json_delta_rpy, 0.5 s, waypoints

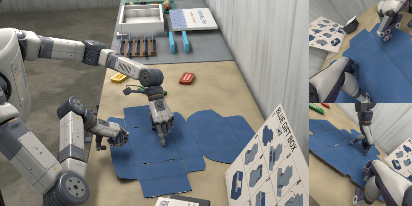R 400 -44 28, 10 1 -99, 99 8 10, 30, tips 16 16 107, 16 78 108, 6 44 74, -10 40 66, -21 39 59. L 572 25 12, 2 0 -100, -17 98 -1, 74, tips 15 14 122, 15 -105 124, 6 -44 74, -10 -40 66, -21 -39 60. Base. Camera 419 -1236 843, 10 87 -48, 99 -13 -4

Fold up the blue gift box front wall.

{"right": {"position": {"x": 10.2, "y": 12.4, "z": -35.2}, "rotation": {"roll": 0.1, "pitch": -0.2, "yaw": -2.3}, "index": {"index_x": 0.2, "index_y": 0.2, "index_z": -0.3}, "middle": {"middle_x": 0.7, "middle_y": 0.0, "middle_z": 0.1}, "ring": {"ring_x": -0.1, "ring_y": 0.1, "ring_z": 0.2}, "little": {"little_x": 0.3, "little_y": -0.1, "little_z": -0.1}}, "left": {"position": {"x": -6.6, "y": 1.3, "z": -23.1}, "rotation": {"roll": 0.2, "pitch": 1.1, "yaw": 0.4}, "grip": 0.62, "thumb": {"thumb_x": 9.0, "thumb_y": -20.3, "thumb_z": 4.9}, "index": {"index_x": 0.9, "index_y": 5.1, "index_z": 1.0}, "middle": {"middle_x": 0.0, "middle_y": 0.6, "middle_z": 0.5}, "ring": {"ring_x": -0.1, "ring_y": -0.1, "ring_z": -0.1}, "little": {"little_x": 0.2, "little_y": 0.0, "little_z": -0.1}}, "base": {"forward": 0.0, "left": 0.1, "turn_left": 0.0}}
